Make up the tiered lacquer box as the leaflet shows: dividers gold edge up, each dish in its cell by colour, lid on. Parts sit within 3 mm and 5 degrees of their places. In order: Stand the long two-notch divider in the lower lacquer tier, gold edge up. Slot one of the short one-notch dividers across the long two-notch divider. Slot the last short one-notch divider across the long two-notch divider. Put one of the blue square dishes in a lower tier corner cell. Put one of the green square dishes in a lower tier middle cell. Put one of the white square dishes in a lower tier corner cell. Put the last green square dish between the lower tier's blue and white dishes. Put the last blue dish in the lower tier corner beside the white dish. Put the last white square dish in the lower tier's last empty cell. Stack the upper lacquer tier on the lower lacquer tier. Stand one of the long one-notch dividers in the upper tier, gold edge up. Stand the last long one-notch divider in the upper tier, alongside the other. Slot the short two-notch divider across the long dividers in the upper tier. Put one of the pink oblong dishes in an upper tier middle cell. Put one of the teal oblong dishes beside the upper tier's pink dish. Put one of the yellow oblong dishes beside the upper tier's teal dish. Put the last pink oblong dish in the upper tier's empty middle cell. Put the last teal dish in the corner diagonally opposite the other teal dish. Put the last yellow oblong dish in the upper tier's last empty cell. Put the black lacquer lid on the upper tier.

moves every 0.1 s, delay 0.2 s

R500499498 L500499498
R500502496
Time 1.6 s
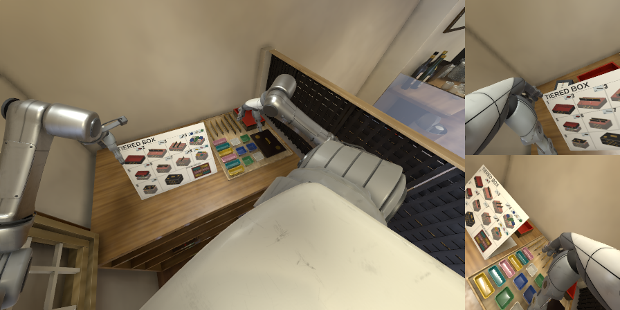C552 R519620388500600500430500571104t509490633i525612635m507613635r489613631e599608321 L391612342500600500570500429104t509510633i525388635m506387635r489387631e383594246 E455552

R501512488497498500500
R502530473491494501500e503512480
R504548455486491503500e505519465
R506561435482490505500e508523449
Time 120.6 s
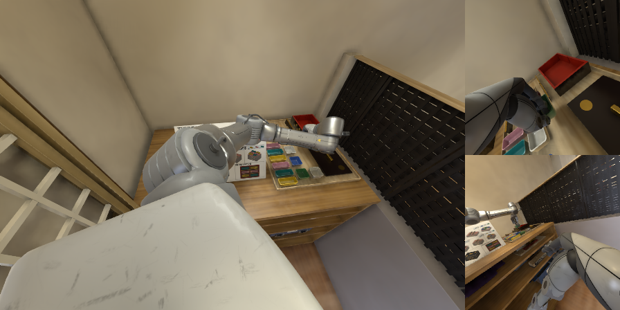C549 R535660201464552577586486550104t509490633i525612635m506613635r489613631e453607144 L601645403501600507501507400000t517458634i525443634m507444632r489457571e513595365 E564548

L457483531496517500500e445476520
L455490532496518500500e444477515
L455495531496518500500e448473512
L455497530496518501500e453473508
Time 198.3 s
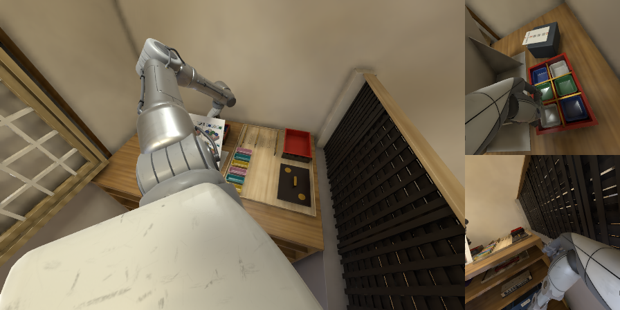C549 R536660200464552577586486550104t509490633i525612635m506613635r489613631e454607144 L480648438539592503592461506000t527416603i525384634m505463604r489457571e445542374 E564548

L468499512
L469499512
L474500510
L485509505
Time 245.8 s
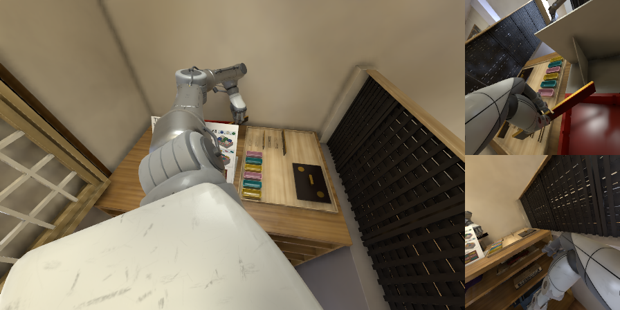C549 R536660200464552577586486550104t509490633i525612635m506613635r489613631e454607144 L503635433500600501451499587000t517458634i525443636m507442635r489453560e465561380 E564548

L476499494500518501500t500480492
L475499493500518501500t500480492e495494500
L475499493500518501500t500480492
L475499493500518501500t500480492
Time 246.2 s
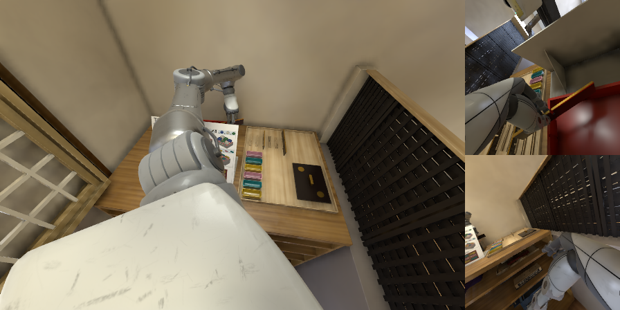C549 R536660200464552577586486550104t509490633i525612635m506613635r489613631e454607144 L493635431499600501477499597000t517458634i525443636m507442635r489453560e462559379 E564548

L474501493501518501500t500480492
L474502494501517501500t500480492
L479505495500514501500t499480492
L486508496500510501500t499480492
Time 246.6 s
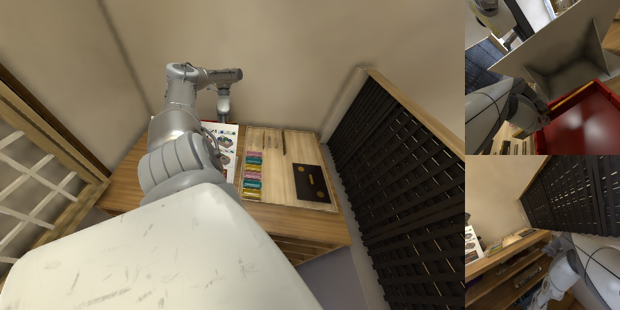C549 R536660201464552577586486550104t509490633i525612635m506613635r489613631e454607144 L482636429499600503504497600000t517458634i525443636m507442635r489453560e456556379 E564548

L493506497t499480492
L498502498t499480492
L500499499500500500500t499480492
Lt499480492
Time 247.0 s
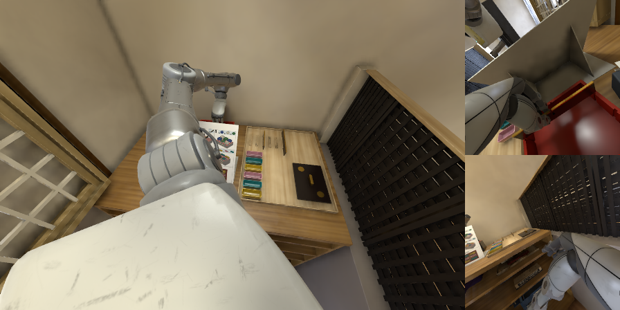C549 R536660200464552577586486550104t509490633i525612635m506613635r489613631e454607144 L478639428499600503513497599000t517458634i525443636m507442635r489453560e455557378 E564548

Lt499480492
Lt499480492
Lt499480492
L501500498t499480492
L501501498t499480492
L501503498500499500500t499480492
L500506499t499480492
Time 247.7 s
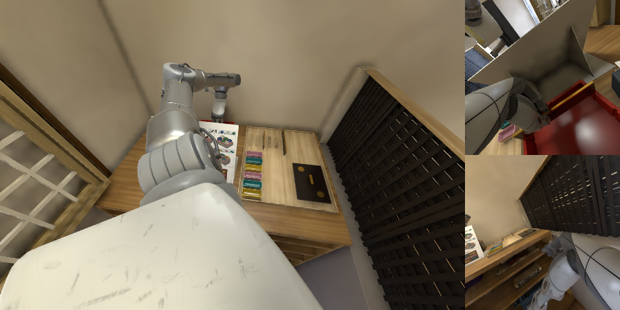C549 R536660201464552577586486550104t509490633i525612635m506613635r489613631e454607144 L478639428499600503513498599000t517458634i525443636m507442635r489453560e455557378 E564548

L500508499t499480492
L500508499t499480492
L500506498t499480492
Lt499480492
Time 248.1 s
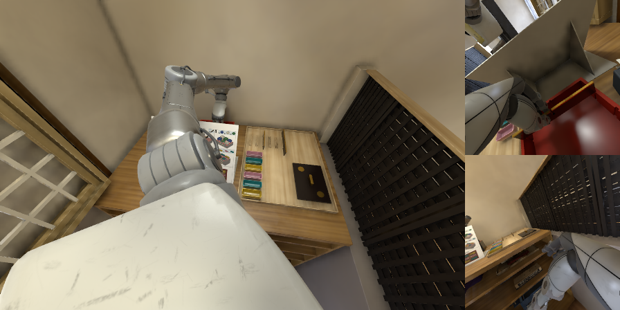C549 R536660201464552577586486550104t509490633i525612635m506613635r489613631e454607144 L478642428499600502512498599000t517458634i525443636m507442635r489453560e456560378 E564548

Lt499480492
Lt499480492
Lt499480492
L500500499t498480492
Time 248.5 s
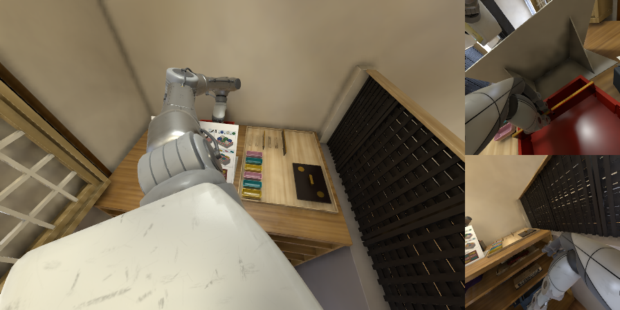C549 R536660200464552577586486550104t509490633i525612635m506613635r489613631e454607144 L478643428499600502512498599000t517458634i525443636m507442635r489453560e456560378 E564548

L500501500t498480492
L500503500t498480492
L500506499t498480492
L500507498t498480492
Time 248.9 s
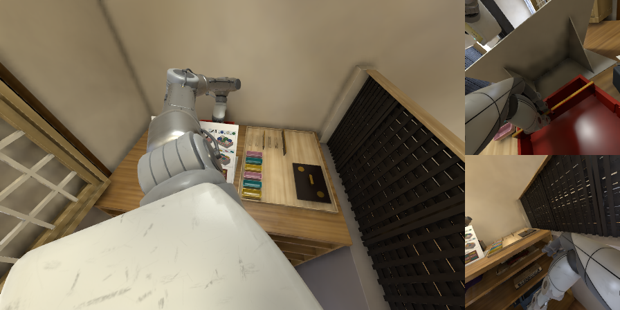C549 R536660201464552577586486550104t509490633i525612635m506613635r489613631e454607144 L478644428499600502512498599000t517458634i525443636m507442635r489453560e457561378 E564548

L500507498t498480492m499507497
L500507499t498480492
L500508499t498480492
L500508499t498480492m500508496
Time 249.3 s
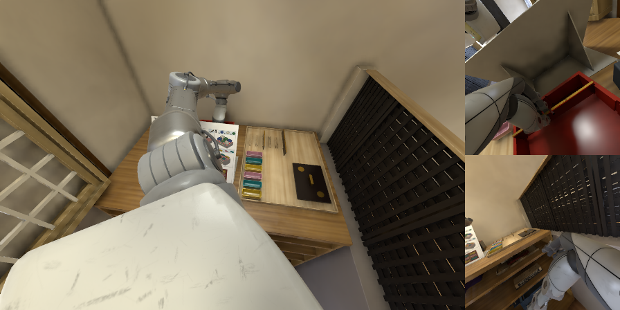C549 R536660201464552577586486550104t509490633i525612635m506613635r489613631e454607144 L478648428499600502512498599000t517457634i525443636m506442635r489453560e458564378 E564548

L500507499t498480492
L500504499t498480492
Lt498480492
L500500498t498480492
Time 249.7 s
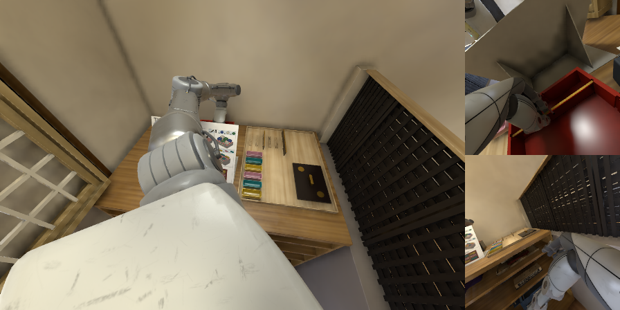C549 R536660201464552577586486550104t509490633i525612635m506613635r489613631e454607144 L478652428499600502512498599000t517457634i525443636m507442635r489453560e460567378 E564548

Lt498480492
L500499499t498480492
Lt499506499i499496501m500496500
Lt500504498
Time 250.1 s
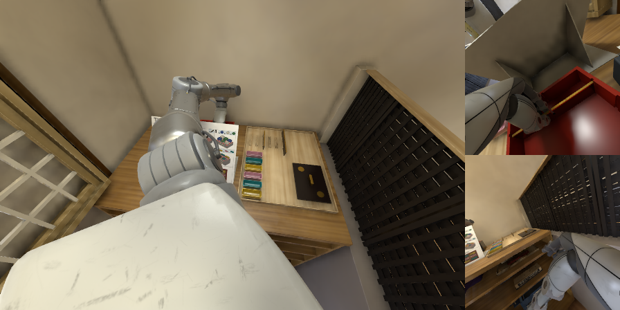C549 R536660201464552577586486550104t509490633i525612635m506613635r489613631e454607144 L478652428499600503512498599000t517457634i525443636m507442635r489453560e460567378 E564548

Li499496501m499495500
Lt499508500i500496501m500495500
Lt499505501i501496500m500496500
Lt499503502i501496501m501495501
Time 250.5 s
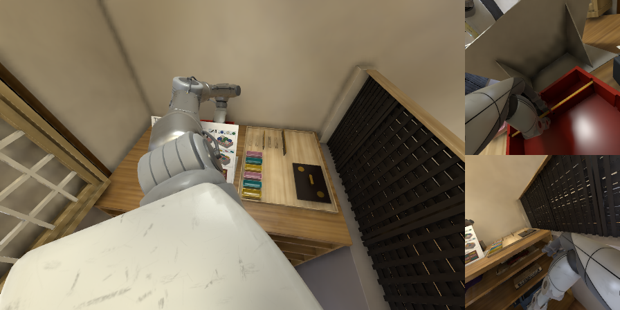C549 R536660201464552577586486550104t509490633i525612635m506613635r489613631e454607144 L478652428499600502512498599009t517463632i524438637m506438635r489453560e460567378 E564548

Li501496500m501494501
Li501497500m501493502
Li500497500m501493503
Li500500499m500494503
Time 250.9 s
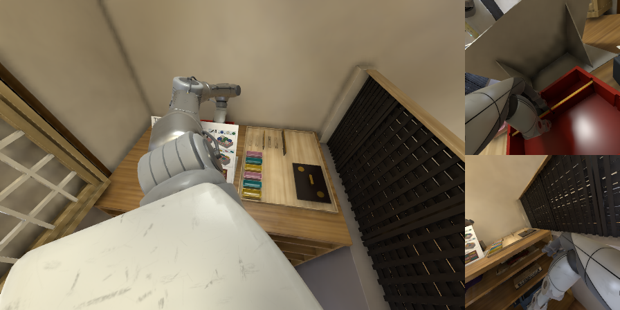C549 R536660200464552577586486550104t509490633i525612635m506613635r489613631e454607144 L478652428499600502512498599016t516466634i526434637m507435635r489453560e460567378 E564548

Li500502499
L500499497500501500500i500502499m499497501
Li500502499m499499500
Lm499500499
L500492498t500499500i500500499m500500499r500503511
L500479498i500499500m501499500
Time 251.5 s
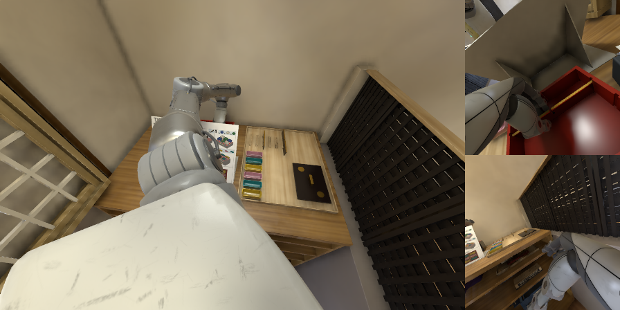C549 R536660200464552577586486550104t509490633i525612635m506613635r489613631e454607144 L478652428499600502513498599015t516466634i526435636m506435636r489453560e460567378 E564548

L509472499500496500500t500499500r500503508
L524473499500490500500r500500503
L539479500500486500500r500500501
L547487500500483500500e520502504
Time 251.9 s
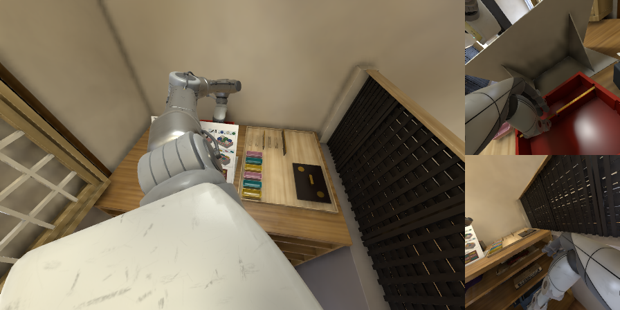C549 R536660200464552577586486550104t509490633i525612635m506613635r489613631e454607144 L480645428499600502510498599014t516465634i526435635m507434635r489456571e458563378 E564548

L550494500499481499500e524505503
L549497500500481499500
L547497500500481499500
L546498499500481499500
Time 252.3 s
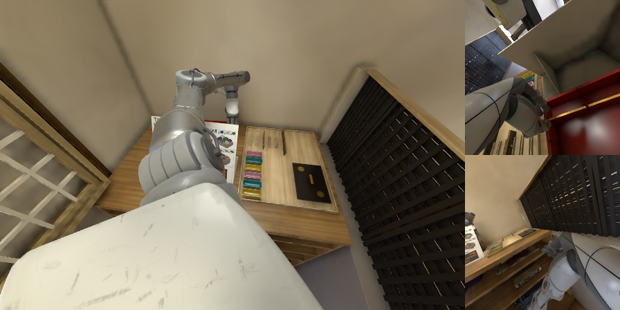C549 R536660201464552577586486550104t509490633i525612635m506613635r489613631e453607144 L499639429498600501485498599014t516465634i526434635m507434635r489456572e466562380 E564548

L545499499500481499500
L544499500501481499500
L543499500501481499500
L544499499501481499500e514502501
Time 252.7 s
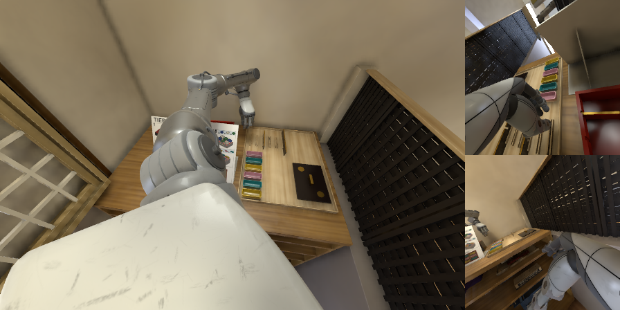C549 R536660201464552577586486550104t509490633i525612635m506613635r489613631e453607144 L522638429498600500455499589014t516465634i526434635m507434635r489456572e476566380 E564548

L543499499500481499500e514501500
L544499500501481498500
L544499500501481498500
L543499500501481499500
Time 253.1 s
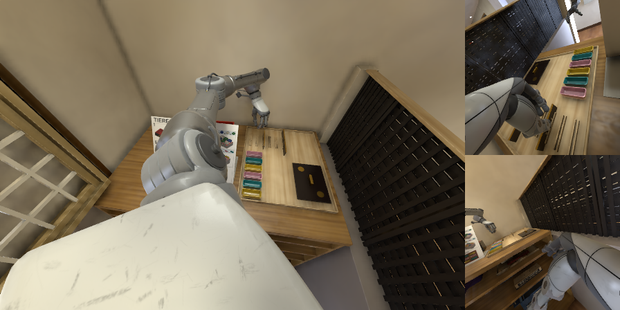C549 R536660201464552577586486550104t509490633i525612635m506613635r489613631e453607144 L541638429498600499431499572014t516465634i526434635m507434635r489456572e483567380 E564548

L545500500501481499500
L546502500501481499500
L547505499501481499500
L545509499502482499500e521506496
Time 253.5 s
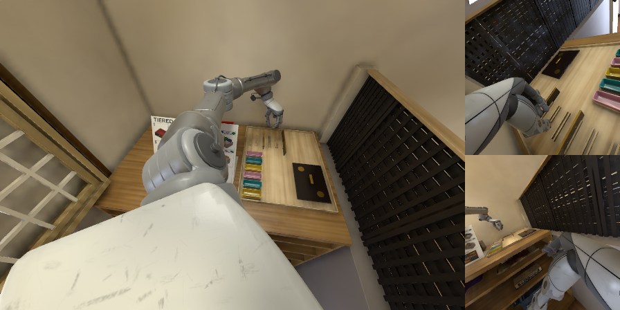C549 R536660201464552577586486550104t509490633i525612635m506613635r489613631e453607144 L561639429498600499413499550014t516465634i526434635m507434635r489456572e491569380 E564548

L538516500502483499500e520508495
L525524500502485499500e514513495
L512528500502489499500e506515494
L503527499502493499500
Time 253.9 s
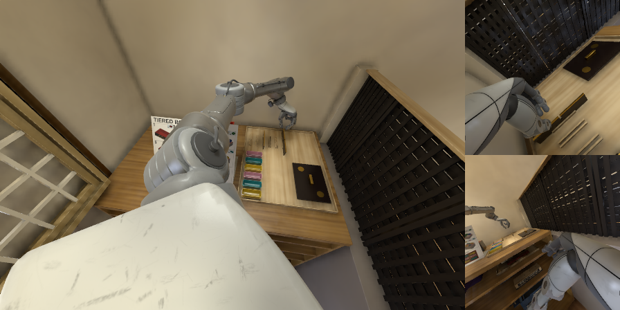C549 R536660201464552577586486550104t509490633i525612635m506613635r489613631e453607144 L579644430499600499403499525014t516465634i526434635m507434635r489456572e499573377 E564548

L498520499501496499500
L498509499501498499500
L499501499
hold
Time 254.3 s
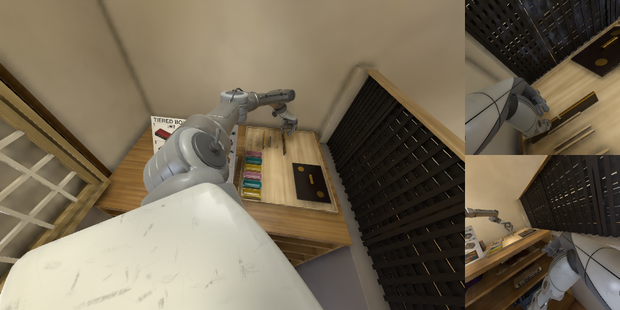C549 R536660201464552577586486550104t509490633i525612635m506613635r489613631e453607144 L581654430500600499401500516014t516465634i526434635m507434635r489456572e500578376 E564548

hold
hold
L498509499
L497519499
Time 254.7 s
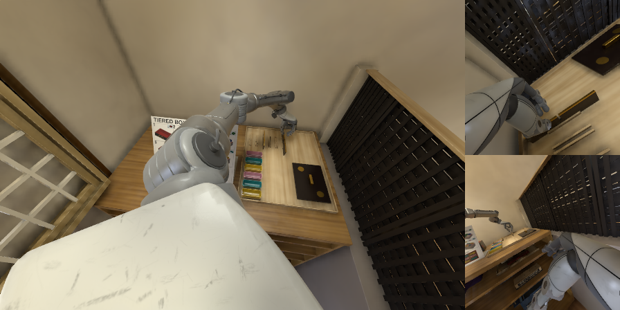C549 R536660201464552577586486550104t509490633i525612635m506613635r489613631e453607144 L581655430500600500401500515014t516465634i526434635m507434635r489456572e500578376 E564548

L498521498
L500516498
L500508498
hold
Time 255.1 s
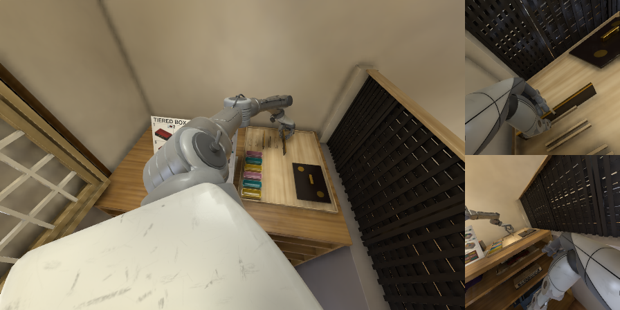C549 R536660201464552577586486550104t509490633i525612635m506613635r489613631e453607144 L580663430500600500401500515014t516465634i526434635m507434635r489456572e505582373 E564548

hold
hold
Lt500498500i500502500m500502500
Lt501495500i500505500m500505500
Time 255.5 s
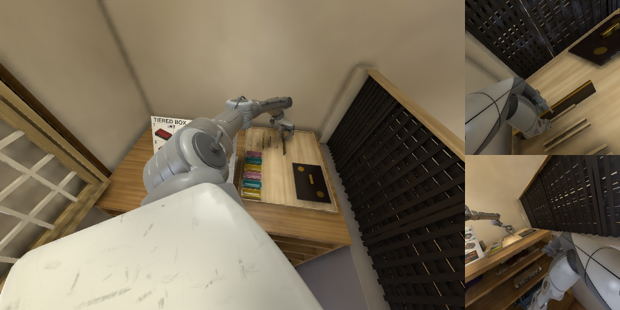C549 R536660201464552577586486550104t509490633i525612635m506613635r489613631e453607144 L580664430500600500401500515014t516465634i526434635m507434635r489456572e505583373 E564548

Li500505500m500505500
Lt501495500i500505500m500505500
Lt501496500i500505500m500505500
Lt501496500i500506500m500505500
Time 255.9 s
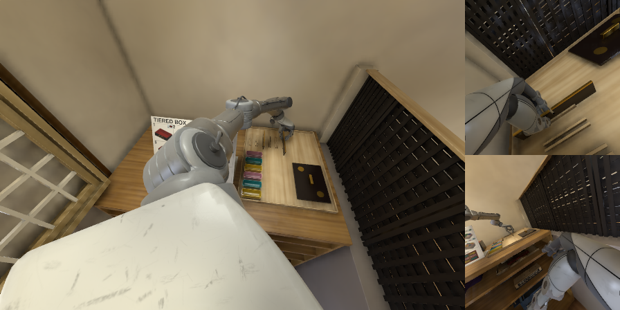C549 R536660201464552577586486550104t509490633i525612635m506613635r489613631e453607144 L580664430500600500401500515004t517460634i526440636m507439635r489456572e505583373 E564548

Lt500496499i499502499m499502499
Lt501488495i498505497m499504497r500500497
Lt502480492i498508496m499507495
Lt502479491i498510496m499509495r500500497
